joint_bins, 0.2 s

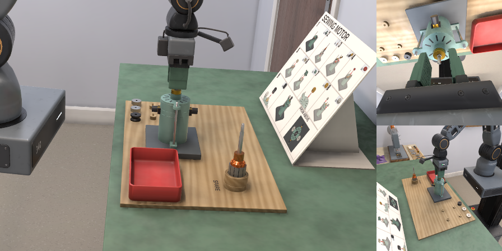R joints -14 15 114 0 51 6, 448 96 966, 0 0 -100, 13 -99 0, 33. Torso joints 482. Base. Camera 505 -1205 1409, -2 92 -39, 99 5 8

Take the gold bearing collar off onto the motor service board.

128 132 130 128 122 128 89 128 128 128 128
